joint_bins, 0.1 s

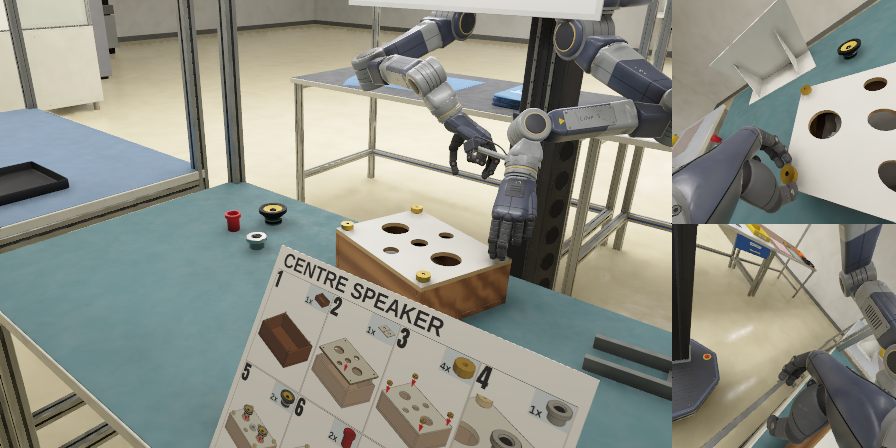R joints -5 69 -78 71 99 -76 -62, 345 163 1003, 0 0 -100, -67 74 0, 50, tips 14 14 124, 23 79 125, 6 80 125, -10 40 66, -22 39 59. L joints 78 65 -101 99 29 -68 69, 488 392 938, 1 0 -100, -82 -58 0, 27, tips 14 -26 124, 23 -67 125, 6 -68 125, -10 -40 66, -22 -40 59. Torso joints 670. Base. Camera 1300 1060 1433, -50 -76 -41, -84 55 1

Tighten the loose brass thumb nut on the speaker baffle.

128 128 128 128 128 128 128 135 128 128 128 128 128 128 128 128 128 128 128 128 128 128 128 128 128 129 128 129 127 128 70 128 128 128 128 128 128 128 128 128 128 128 128 128 128 128 128 128 128 128
